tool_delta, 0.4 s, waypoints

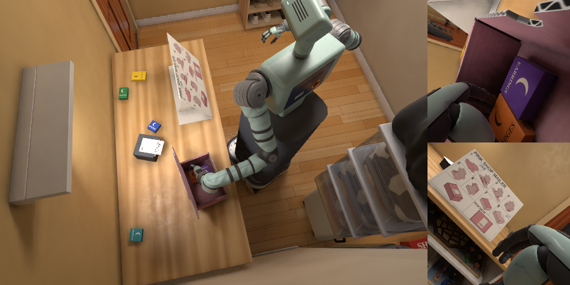R 281 1129 1073, -35 94 -5, -93 -35 -12, 39, tips 13 14 104, 18 65 105, 3 65 105. L -125 1282 336, -36 93 -12, 39 3 -92, 66, tips 13 -2 105, 18 -81 106, 3 -81 105. Base. Camera 1300, -2 93 38, 100 2 0

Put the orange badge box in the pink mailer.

R500500500t500500500i500500500m500500500 L500500500500500500506t500503500i500496500m500496500 B500500500
